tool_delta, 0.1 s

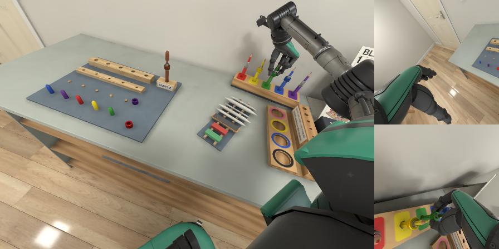R 416 294 587, 4 99 -14, 95 1 32, 17, tips 15 30 124, 23 61 125, 6 64 126, -9 41 57, -22 41 51. L -452 -79 96, 0 100 0, 76 0 -65, 96, tips 15 12 123, 21 -106 124, 4 -106 125, -13 -107 122, -28 -104 102. Base. Head -32 39. Camera 1209, 9 76 64, 99 -12 0

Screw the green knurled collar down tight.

R498500500492500445504t500499500i500501500m500501500r499500500l501500500 L500501499500500500500 B500500500 E500500
